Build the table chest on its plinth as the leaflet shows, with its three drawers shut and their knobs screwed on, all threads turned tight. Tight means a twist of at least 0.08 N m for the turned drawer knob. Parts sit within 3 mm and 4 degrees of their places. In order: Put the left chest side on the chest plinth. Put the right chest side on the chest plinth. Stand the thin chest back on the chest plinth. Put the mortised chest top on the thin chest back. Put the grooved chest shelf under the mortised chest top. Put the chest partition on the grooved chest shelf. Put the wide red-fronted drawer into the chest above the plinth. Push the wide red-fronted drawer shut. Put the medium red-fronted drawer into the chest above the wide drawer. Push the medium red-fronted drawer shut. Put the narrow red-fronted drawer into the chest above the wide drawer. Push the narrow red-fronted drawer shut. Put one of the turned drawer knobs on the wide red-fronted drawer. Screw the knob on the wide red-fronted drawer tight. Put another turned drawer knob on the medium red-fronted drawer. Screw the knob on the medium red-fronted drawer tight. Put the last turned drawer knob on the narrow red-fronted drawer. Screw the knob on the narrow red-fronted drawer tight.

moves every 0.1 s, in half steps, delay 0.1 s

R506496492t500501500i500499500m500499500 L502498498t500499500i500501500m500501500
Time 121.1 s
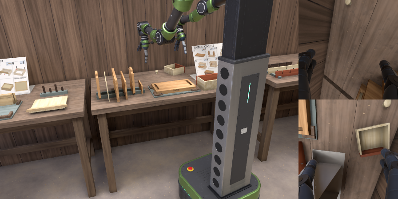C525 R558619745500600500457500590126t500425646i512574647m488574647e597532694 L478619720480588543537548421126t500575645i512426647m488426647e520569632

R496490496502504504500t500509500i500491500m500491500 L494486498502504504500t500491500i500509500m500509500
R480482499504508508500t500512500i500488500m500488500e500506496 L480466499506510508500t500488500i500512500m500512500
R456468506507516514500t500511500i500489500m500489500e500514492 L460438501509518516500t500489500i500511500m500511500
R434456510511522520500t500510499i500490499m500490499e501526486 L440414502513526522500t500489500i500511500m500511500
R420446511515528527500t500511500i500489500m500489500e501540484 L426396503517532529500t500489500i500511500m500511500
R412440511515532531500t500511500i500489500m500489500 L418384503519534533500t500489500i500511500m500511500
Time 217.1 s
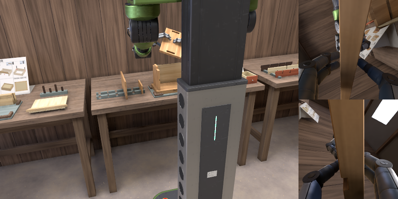C525 R540591690409458505535418455010t500487643i512514645m488514645e598608592 L529587690597519513477586546035t500527645i512475646m488475647e484578590

hold
L500498496
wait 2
L476494491
L450488488
L413484483500498502500
L387484478500498504500t500497500i500502500m500502500
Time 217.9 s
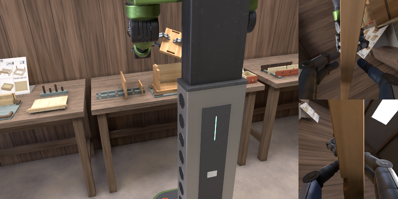C525 R540591690409458505535418455010t500487643i512514645m488514645e598608592 L523586689597519513477586546036t500527645i512475646m488474647e482579589

L377498470496492514500t500493498i500504499m500505499
R498496496500502500500 L381518462493486526500t500498500i500502500m500502500
R498500490498508500500 L395534456489480536500t500492498i500506499m500507499
R499506484492516500500 L408544455487478542500t500502501i500499501m500499500
R497512474486526499500 L413550457486476544500i500499501
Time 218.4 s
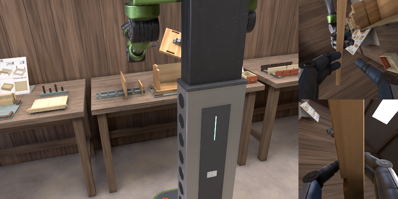C525 R540592689409459509533417455010t500487643i512514645m488514645e598610590 L502590684591535521460583539024t500521644i512479646m488479646e474585585

R495516468482536499500 L415552457486476546500
R493520464480542501500t500525487i500478490 L415554457486476546500
R491520460478544501500 L415554457486476546500
R491520460478546503500 L417554457486476546500
R493520460478546501500 L417554459486476546500
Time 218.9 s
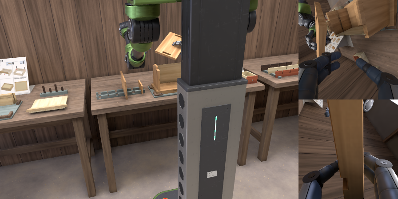C525 R538596684415462537522411459010t500487643i512514645m488514645e595621572 L485601676573562530432569524031t500524645i512477647m488476646e474592580

R493522460478546501500 L419556459486476546500
R493522460478546501500 L419554459486476546500
R493522460476546503500 L419556459486476546500
R491520460476546503500 L419554459486476546500
R493520460478546503500 L419556459486476546500
